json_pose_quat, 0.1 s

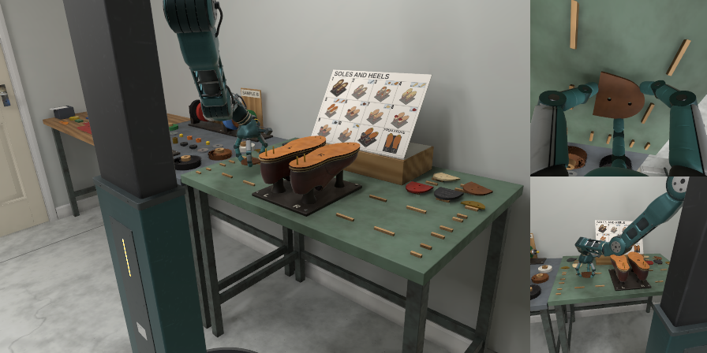R 491 325 57, 0 -1 -100, -97 26 0, 70, tips 0 -42 153, 38 22 153, -37 22 153. Base. Camera -477 -831 553, 62 70 -35, 73 -68 -6
{"arm": {"position": [0.491, 0.325, 0.057], "rotation": [0.003, 0.610, -0.792, 0.001], "gripper": 0.070, "thumb": [0.000, -0.042, 0.153], "index": [0.038, 0.022, 0.153], "middle": [-0.037, 0.022, 0.153]}, "base": [0.000, 0.000, 0.000]}

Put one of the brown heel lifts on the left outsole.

{"arm": {"position": [0.493, 0.325, 0.056], "rotation": [0.004, 0.610, -0.792, 0.000], "gripper": 0.055, "thumb": [0.000, -0.037, 0.152], "index": [0.031, 0.017, 0.152], "middle": [-0.030, 0.018, 0.152]}, "base": [-0.044, 0.000, 0.000]}
